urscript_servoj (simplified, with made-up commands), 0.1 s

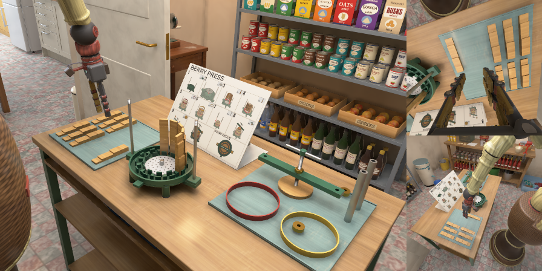R joints -44 31 26 99 -16 18 49, 451 377 163, 13 1 -99, -17 99 -1, 44. Torso joints 393. Base. Camera 314 -772 678, 37 79 -48, 91 -40 4
servoj([-0.7708, 0.5352, 0.4621, 1.7284, -0.2731, 0.3174, 0.8564])
rq_move(170)
set_torso([0.393])
set_base([0.000, 0.000, 0.0000])

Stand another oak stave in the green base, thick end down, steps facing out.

servoj([-0.8730, 0.5523, 0.5563, 1.6969, -0.4383, 0.2076, 0.9704])
set_base([0.000, 0.000, 0.0001])
